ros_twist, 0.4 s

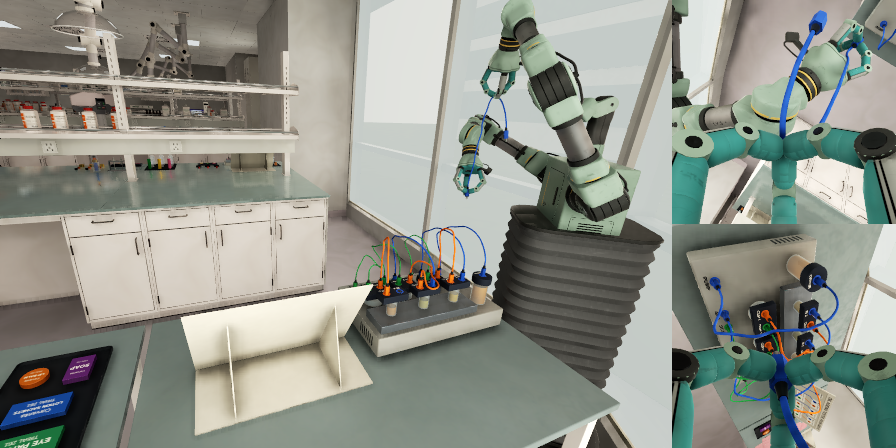R 381 46 385, -4 54 -84, -7 84 54, 8, tips 0 -15 131, 8 5 131, -11 5 131. L 347 21 717, 4 -42 -90, -8 90 -43, 0, tips 0 7 132, 6 -5 133, -8 -4 133. Base. Camera 503 1303 658, 27 -90 -33, -95 -30 4

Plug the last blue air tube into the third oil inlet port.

right_twist: {linear: {x: 0.001, y: -0.001, z: 0.000}, angular: {x: 0.00, y: 0.00, z: 0.00}}
right_gripper: {position: 0.000}
right_thumb: {thumb_x: 0.000, thumb_y: 0.000, thumb_z: 0.000}
right_index: {index_x: 0.000, index_y: 0.000, index_z: 0.000}
right_middle: {middle_x: 0.000, middle_y: 0.000, middle_z: 0.000}
left_twist: {linear: {x: 0.001, y: -0.001, z: 0.000}, angular: {x: 0.00, y: 0.00, z: 0.00}}
left_gripper: {position: 0.012}
left_thumb: {thumb_x: 0.000, thumb_y: 0.000, thumb_z: 0.000}
left_index: {index_x: 0.000, index_y: 0.000, index_z: 0.000}
left_middle: {middle_x: 0.000, middle_y: 0.000, middle_z: 0.000}
cmd_vel: {linear: {x: 0.006, y: -0.113}, angular: {z: 0.292}}
